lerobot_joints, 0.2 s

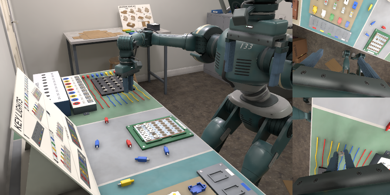R joints 93 56 -85 102 -87 97 -63, 459 -277 69, 0 -1 -100, 94 33 0, 20. L joints 144 44 -121 76 -57 109 -154, 456 323 307, 0 0 -100, 0 -100 0, 110. Torso joints 252. Base. Camera 950 663 501, -48 -77 -41, -84 54 -3
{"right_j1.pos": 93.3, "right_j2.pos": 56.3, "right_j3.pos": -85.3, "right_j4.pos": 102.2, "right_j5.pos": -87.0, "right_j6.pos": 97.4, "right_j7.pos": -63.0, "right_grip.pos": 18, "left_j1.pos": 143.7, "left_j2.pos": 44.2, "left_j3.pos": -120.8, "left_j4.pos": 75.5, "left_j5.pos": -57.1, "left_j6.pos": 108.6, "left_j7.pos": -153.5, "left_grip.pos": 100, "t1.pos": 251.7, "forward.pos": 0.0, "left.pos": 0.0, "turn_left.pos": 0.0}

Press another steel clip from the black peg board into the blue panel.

{"right_j1.pos": 93.9, "right_j2.pos": 46.3, "right_j3.pos": -86.1, "right_j4.pos": 99.4, "right_j5.pos": -86.7, "right_j6.pos": 96.5, "right_j7.pos": -43.7, "right_grip.pos": 0, "left_j1.pos": 143.7, "left_j2.pos": 44.1, "left_j3.pos": -120.7, "left_j4.pos": 75.4, "left_j5.pos": -57.1, "left_j6.pos": 108.7, "left_j7.pos": -153.6, "left_grip.pos": 100, "t1.pos": 250.9, "forward.pos": -0.2, "left.pos": 0.0, "turn_left.pos": 0.0}
